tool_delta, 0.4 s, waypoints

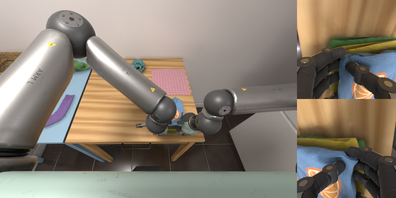R 167 578 253, -11 92 37, -5 37 -93, 12, tips 0 -10 142, 23 10 145, 0 19 147, -23 15 146. L 56 578 253, 12 92 36, -4 -36 93, 10, tips 0 9 142, 23 -10 145, 0 -19 147, -23 -16 146. Base. Head 0 54. Camera 1444, 0 82 58, 100 0 0

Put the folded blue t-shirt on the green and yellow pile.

R499501496490500501538t500476503i500522501m500514499r500518500 L500500497510500500539t500525503i500478501m500486500r500483500 B500500500 E500500
